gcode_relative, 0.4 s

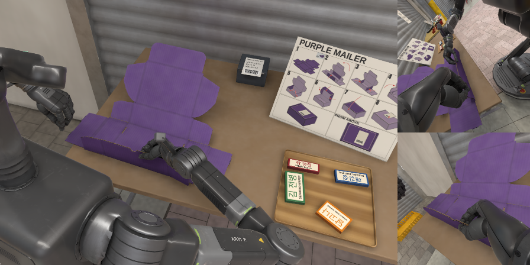R 371 26 847, -32 73 -60, 93 35 -7, 0, tips 17 42 122, 19 55 124, 4 54 123, -12 51 120, -27 55 109. L 303 266 934, 0 0 -100, -15 99 0, 0, tips 15 -47 120, 22 -54 126, 4 -48 124, -12 -51 122, -27 -53 110. Base. Camera -127 -415 1651, 61 30 -74, 45 -89 1

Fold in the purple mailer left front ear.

T1 G91 G1 X10.9 Y-16.8 Z0.2 A0.2 B0.2 C-1.9 S0.0
T1 M100 (ring) 0.2 -0.9 -1.0
T2 G91 G1 X17.3 Y-14.3 Z0.1 A-0.1 B0.0 C-1.4 S0.0
M100 (base) -7.9 4.5 1.4
